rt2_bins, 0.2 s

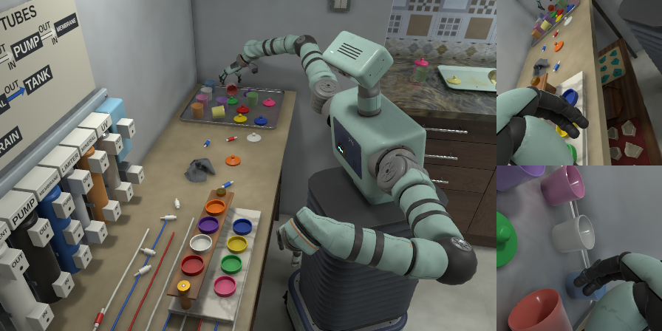R 312 -818 931, -4 -38 -92, 100 -8 0, 66, tips 12 0 104, 20 79 105, 5 79 105. L 431 333 1003, 0 0 -100, -4 100 0, 43, tips 13 -11 104, 20 -67 105, 5 -67 105. Base. Camera 689 925 1727, -21 -78 -59, -97 26 0

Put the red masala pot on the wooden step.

0 128 128 125 128 128 128 46 128 128 128 128 128 128 128 128 128 128 128 128 128 128 128 117 128 128 128 128 128 128 128 128 128 128 128 128
